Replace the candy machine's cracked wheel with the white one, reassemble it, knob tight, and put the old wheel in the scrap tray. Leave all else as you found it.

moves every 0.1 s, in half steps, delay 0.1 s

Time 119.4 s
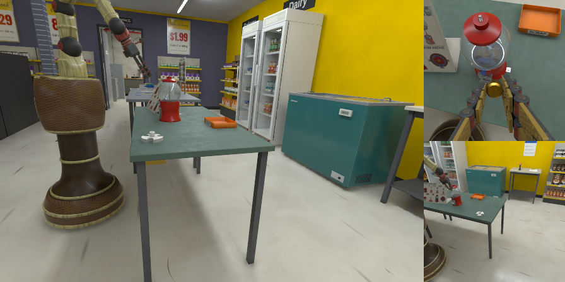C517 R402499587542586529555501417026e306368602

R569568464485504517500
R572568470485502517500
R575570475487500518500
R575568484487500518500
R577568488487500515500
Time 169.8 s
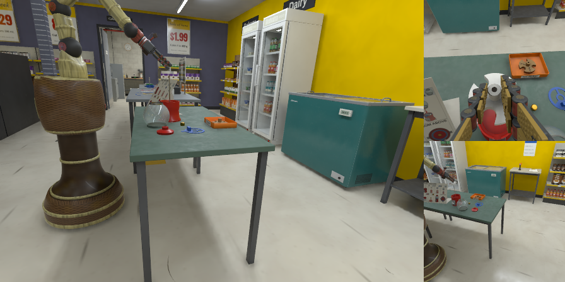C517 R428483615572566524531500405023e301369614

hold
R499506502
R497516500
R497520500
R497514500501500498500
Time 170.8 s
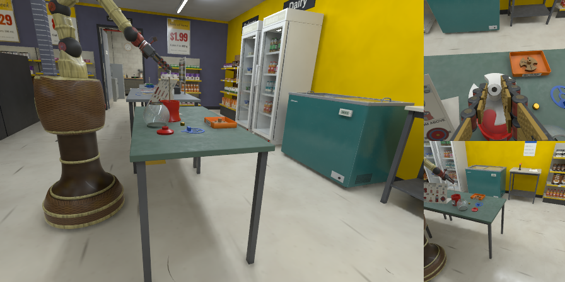C517 R428487615572565524531500405023e303371614

R497556500
R497582500500500500500
R497592500
R494600500
R494598500
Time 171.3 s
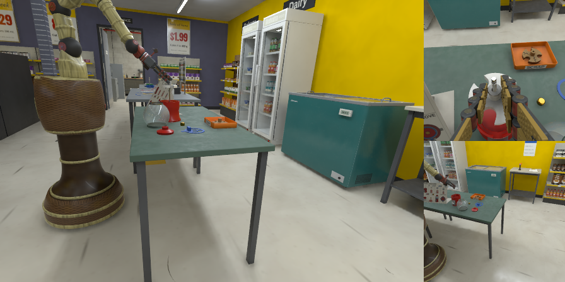C517 R428507615571566524532500405023e310381612

R494590500
R494578500
R496566499
R494554500
R494538500
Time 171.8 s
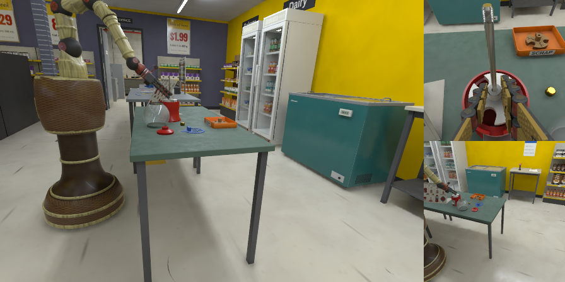C517 R428530615572565524532500405023e319398610

R494524500
R496510502
R496502502
hold
hold
R496500502500500500518
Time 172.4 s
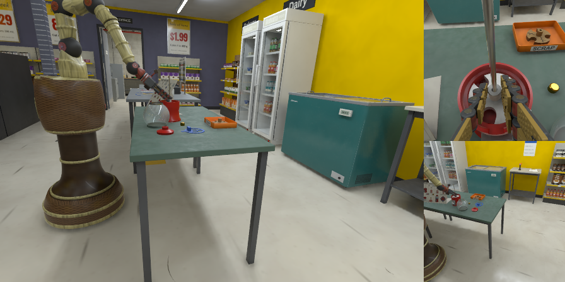C517 R428535615572565524531500405023e321403610

hold
hold
hold
hold
hold
hold
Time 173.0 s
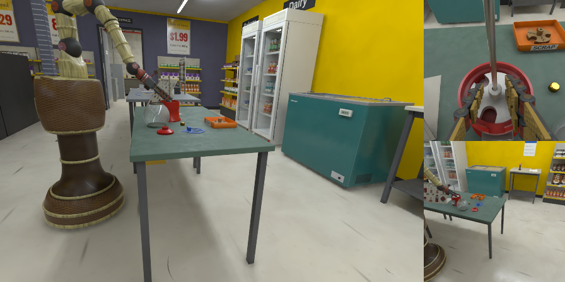C517 R428535615572565524531500405041e321403610

hold
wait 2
R483468495
R465442488
R445428478500500500500
R433438470500500500506
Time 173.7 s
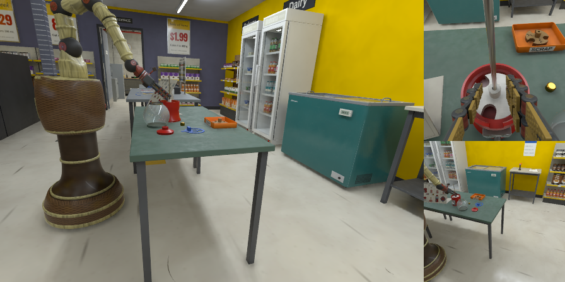C517 R425529614572565524531500405041e317398610

R457454455499500502500
R492476440500500503500
R531496426500502503500
R556508416499502504500
R564512412
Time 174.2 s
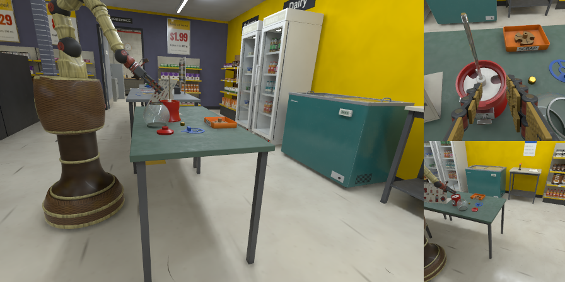C517 R418520600572566523531500405044e312390605

R564512412499500502500
R561512415499500502500
R561512415499498502500
R560518417497496503500
R561522418497496503500
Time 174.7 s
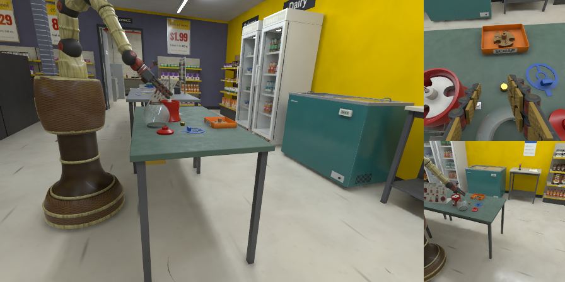C517 R436525576569569524532501405047e329397590

R561526418
R560532420497498500500
R556540424497498500500
R555546428497498500500
R551554436497496500500
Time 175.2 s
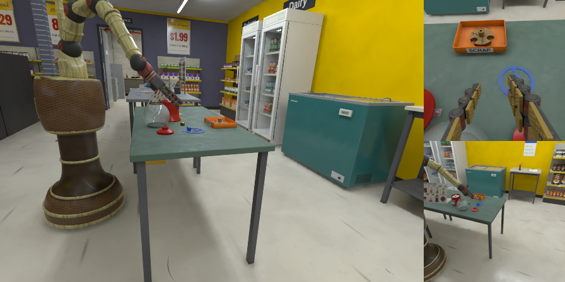C517 R454535553565571526536501407047e344412575

R546560450499494502500
R539558473
R531546495
R517522505
hold
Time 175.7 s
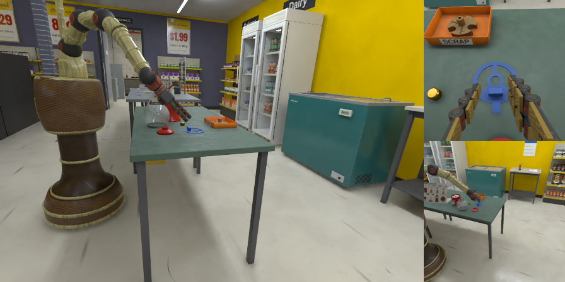C517 R466551542563573528540501408047e354433566

hold
R497494503498502499500
hold
hold
R503514503
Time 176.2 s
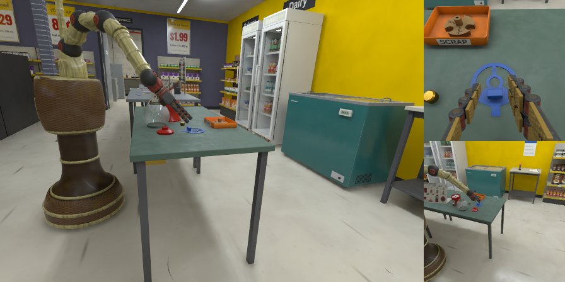C517 R467552542564572527539500408047e355434567

R509532505
R512540508
R510534506
R506524505
R502514504
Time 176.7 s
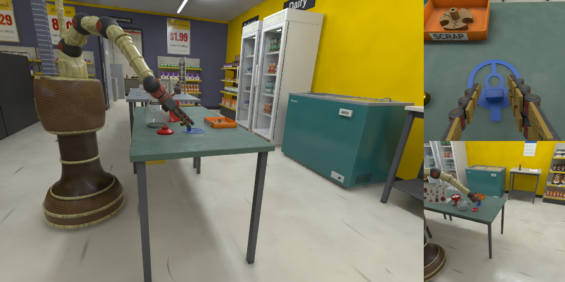C517 R470561543563572527539500408047e358442567

R499504502
hold
hold
R497496503500500500475
hold
hold
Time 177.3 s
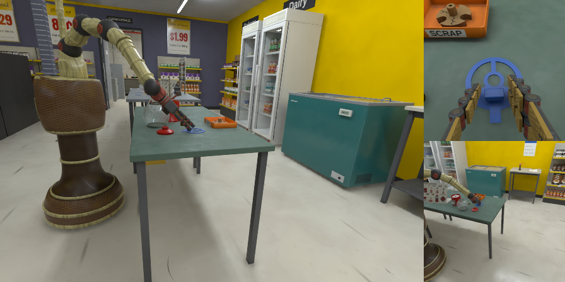C517 R470563544564572527539500408047e358444567

hold
hold
hold
hold
hold
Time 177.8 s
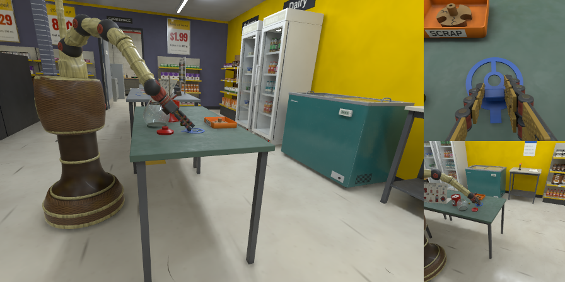C517 R470563544564572527539500408034e358444567

hold
hold
hold
hold
R496466502
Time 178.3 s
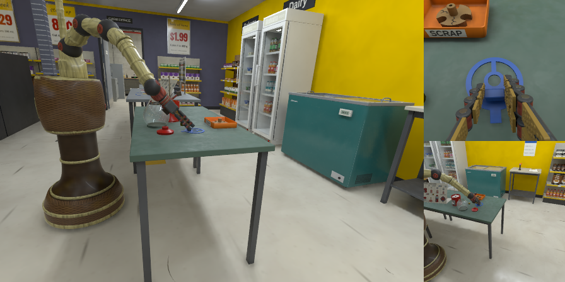C517 R470563544564572527539500408032e358444567

R493434505
R485408517
R475404534500502500500
R469406545
R464410551502502501500
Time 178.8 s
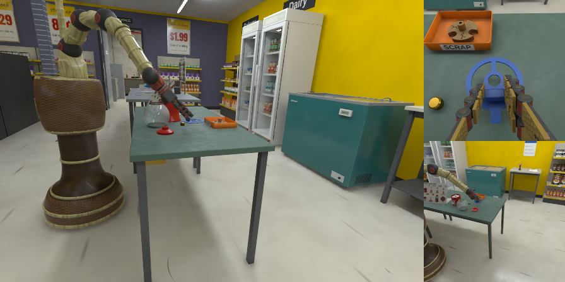C517 R468547547565572526537499407032e354428571

R462412552502504501500
R461412554
R461412554502502501500
R461414554502502501500
R462412555502502501500
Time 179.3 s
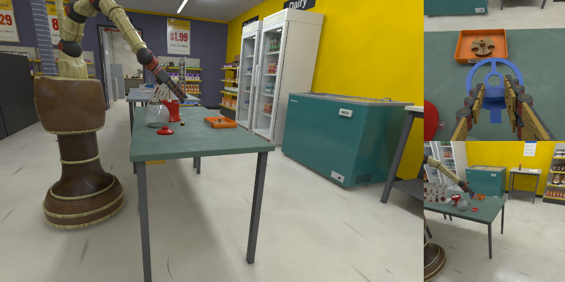C517 R458524561566572523534499406032e343404582

R461412556502502501500
R461412554500502500500
R461414554500502500500
R460414555502502501500
R460416558502502501500
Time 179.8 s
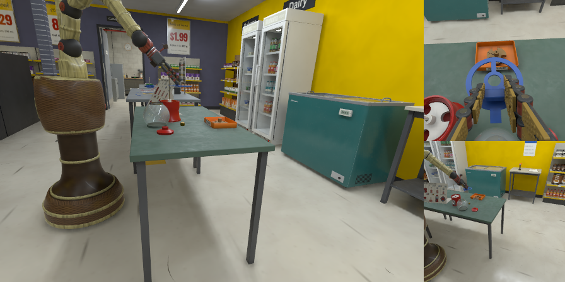C517 R448501576566572521531499405032e328384594

R457418561502502501500
R456424562502504501500
R452428567
R448438571
R444456579500496500500
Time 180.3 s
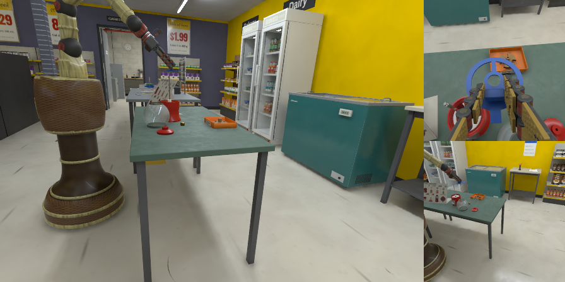C517 R436481592567572519528500404032e310369607

R441480582500494500500
R448512571
R458538557502496501500
R477556533
R489564512
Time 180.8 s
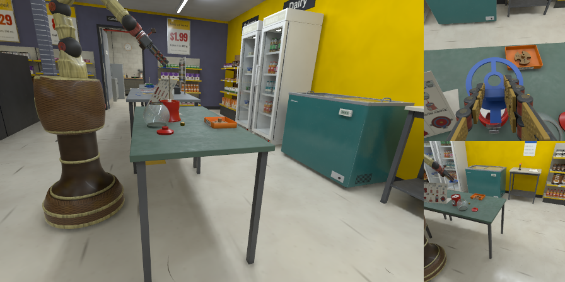C517 R422479611566572521530499405032e297365615

R494572500
R496578499
R496586499
R496596499
R496600499
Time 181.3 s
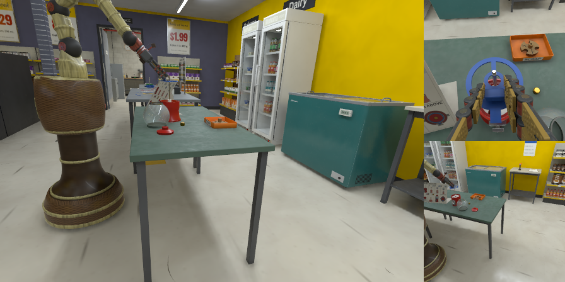C517 R422501613566572522532500405032e304377613

R496596499
R496578499
R494556500
R496526502
R497504500500500500500
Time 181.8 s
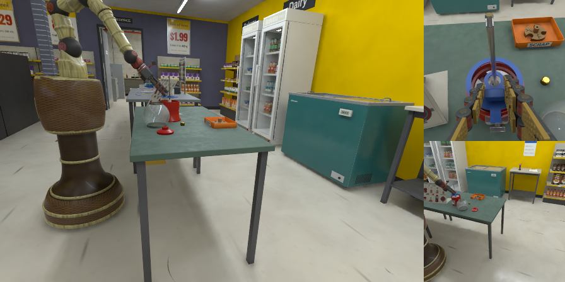C517 R422525613566572522531500405032e311394612

hold
hold
hold
hold
R499504502
R499510502
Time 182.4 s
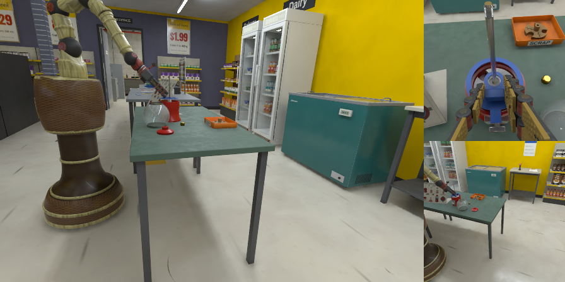C517 R422526613566572522531500405032e312395611

R497512500
R498510499
hold
hold
hold
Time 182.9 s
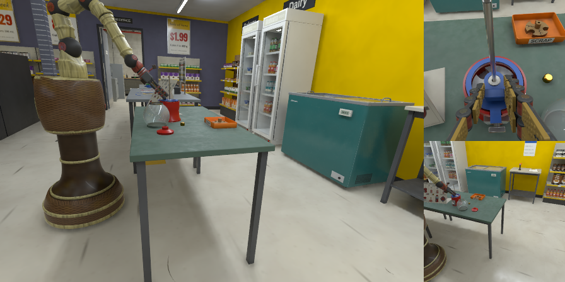C517 R422529613566572522531500405032e313398611

hold
R496506502
R497514500
R497518500
R497514500
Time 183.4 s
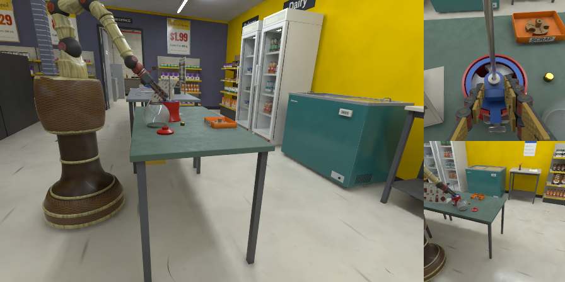C517 R422532613566572522532500405032e313399611

R497508500
hold
hold
R496500502500500500514
hold
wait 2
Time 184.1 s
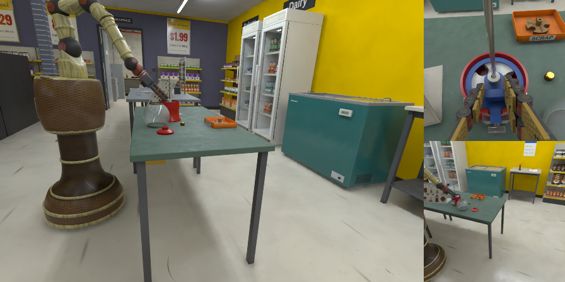C517 R422533613566572522531500405032e314401611

R497498500
hold
hold
hold
hold
hold
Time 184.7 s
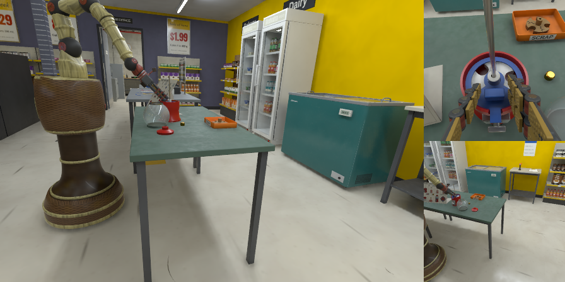C517 R422534613566572522531500405047e314401611

R484470497
R468444491
R445432481
R430438473499500502540
R445452462498500509540
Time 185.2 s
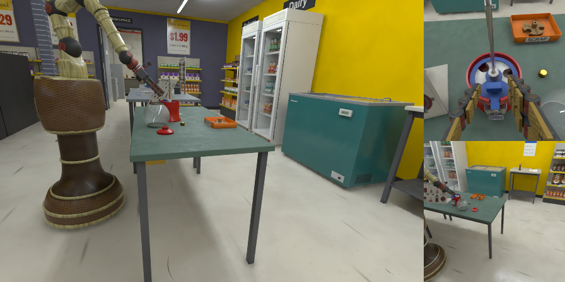C517 R413523609566572521531500405047e306393611

R469468454495502517540
R497484446493502526540
R513494442492502530540e564460476
R519498442491502532540
R519494442491502529500
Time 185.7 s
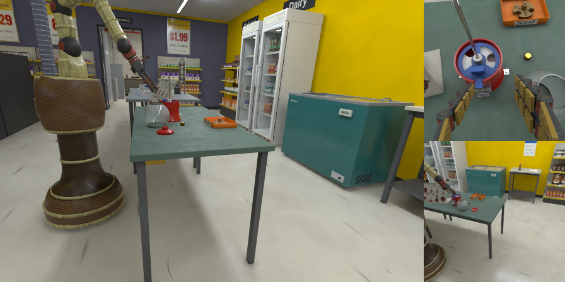C517 R409518596551585516529501404073e310379607

R519500442491502529500e572488476
R522500439491502532500
R521496436489502533500
R523498435488502535500
R523500435488502535500
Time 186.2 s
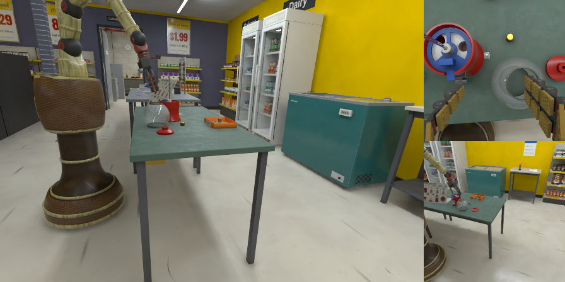C517 R415518579524597508528501404100e328376599

R519504439489502533500
R515510449491502529500
R509524468493500517500
R503528484
R498514496497500500500
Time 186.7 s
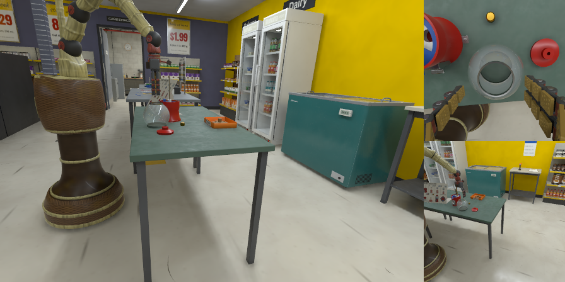C517 R420523566500600501526501403100e343386594

hold
hold
hold
hold
hold
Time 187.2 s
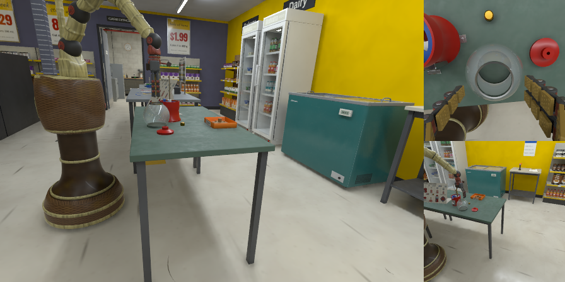C517 R420524565500600500526500403100e344388593

R499498502
hold
hold
R497496500
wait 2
R497512500
R497530500
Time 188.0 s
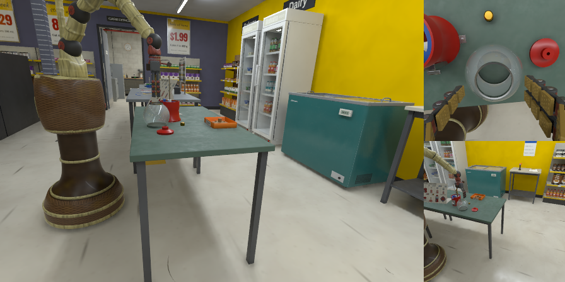C517 R420524565500600500526500403100e344388593

R496538502
R497534500
R496526502
R496518502
R499506502
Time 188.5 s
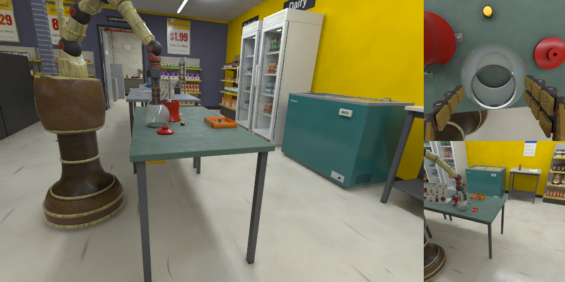C517 R420534565500600500526500403100e348393592

R499500502
hold
R497496500500500500467
hold
hold
hold
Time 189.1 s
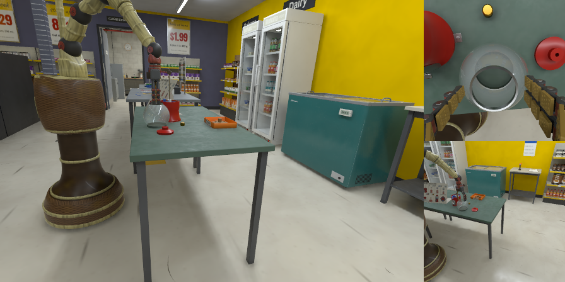C517 R420535565500600500526500403100e349394592

hold
hold
hold
hold
hold
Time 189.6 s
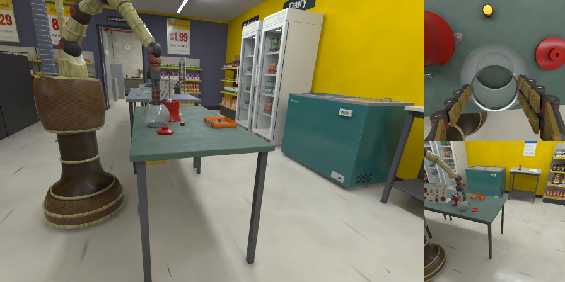C517 R420535565500600500526500403079e349394592

hold
hold
hold
hold
hold
hold
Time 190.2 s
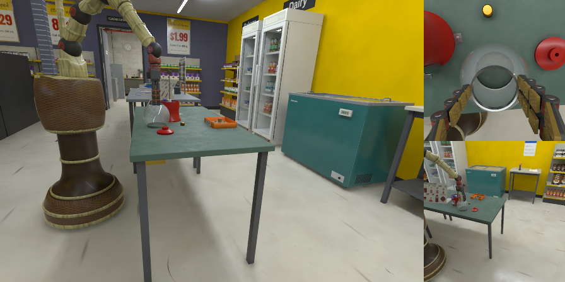C517 R420535565500600500526500403078e349394592

R497466503
R499434504
R501404511498498499500
R498394520500496500500
R503388527500496500500
